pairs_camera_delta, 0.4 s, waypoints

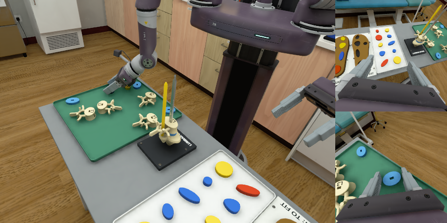R -251 -107 910, -80 44 41, 6 -62 78, 56. L 292 31 491, -76 62 20, -28 -58 76, 94. Base. Camera 532, 6 -77 -63

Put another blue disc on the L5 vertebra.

R: position x=+0 y=+0 z=+0 grip=-11 | L: position x=+0 y=+1 z=+0 | base forward=+0 left=+0 turn_left=+0.0
